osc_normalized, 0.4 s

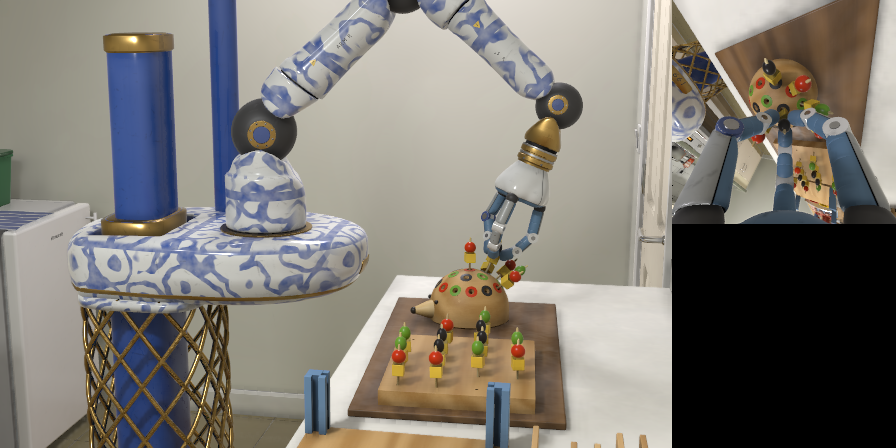R 460 -28 124, -36 -11 -92, 67 -72 -18, 13, tips 0 -15 147, 12 7 146, -12 9 147. Base. Camera 558 -1656 503, -22 96 -20, 98 22 -1

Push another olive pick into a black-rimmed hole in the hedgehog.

[-0.020, -0.007, -0.041, 0.000, 0.000, 0.000, 1.00, 0.000, 0.000, 0.000, 0.000, 0.000, 0.000, 0.000, 0.000, 0.000, 0.000, 0.000, 0.000]
